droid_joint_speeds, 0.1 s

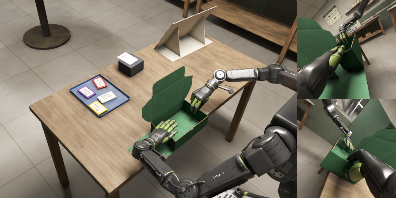R joints 60 35 -76 82 125 -45 -73, 482 -13 852, 1 44 -90, 2 90 44, 4, tips 14 40 122, 22 59 123, 5 59 124, -10 43 56, -22 42 51. L joints 32 46 -37 70 125 -72 -85, 465 222 807, -2 -52 -85, -21 84 -51, 27, tips 49 -106 74, 27 -143 97, 4 -153 102, -17 -145 97, -40 -123 86. Torso joints 402. Base. Camera -56 936 1921, 50 -53 -69, -70 -71 5

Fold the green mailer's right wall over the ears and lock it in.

[-0.05, -0.02, 0.02, -0.05, 0.00, -0.01, -0.06, 1.00, 0.000, 0.000, 0.000, 0.000, 0.000, 0.000, 0.000, 0.000, 0.000, 0.000, 0.000, 0.000, 0.000, 0.000, 0.000, 0.00, 0.00, 0.00, 0.00, 0.00, 0.00, 0.00, 0.69, 0.000, 0.000, 0.000, 0.000, 0.000, 0.000, 0.000, 0.000, 0.000, 0.000, 0.000, 0.000, 0.000, 0.000, 0.000, 0.000, 0.000, 0.000, 0.00]
